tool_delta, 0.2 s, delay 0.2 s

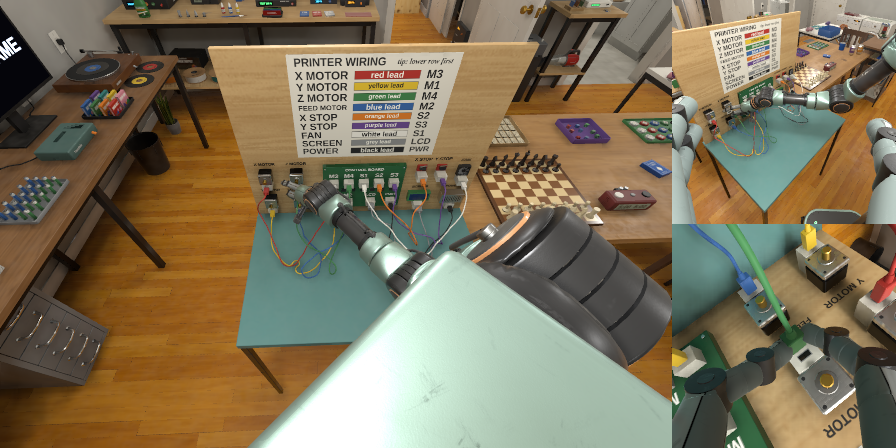R -109 689 654, -32 68 66, -83 -54 15, 30, tips 0 -2 141, 12 21 149, -12 69 147. L -350 192 112, 70 29 65, 68 0 -73, 126, tips 0 75 145, 12 -74 147, -12 -74 147. Base. Camera 861, 0 78 62, 100 0 0

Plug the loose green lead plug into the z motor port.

R493505504499501500486t500518488i500465483m500502499 L500500500 B500500500
